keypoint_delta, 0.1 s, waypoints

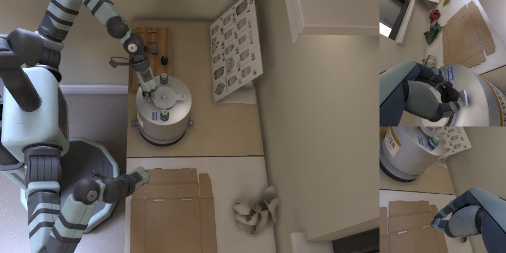R -60 1216 330, 0 100 0, 74 0 68, 0, tips 13 37 104, 14 46 105, 5 37 57, -8 35 50. L -47 1231 659, 3 100 0, -51 1 86, 20, tips 12 -21 104, 20 -53 106, 5 -54 105, -8 -37 46. Base. Camera 2264, 8 91 40, 100 -9 0

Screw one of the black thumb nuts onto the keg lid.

R500500499496500498503500504t500502499i500497499m500500500r500500500 L499503498508499491493500517t503486497i498510497m500505498r500501501
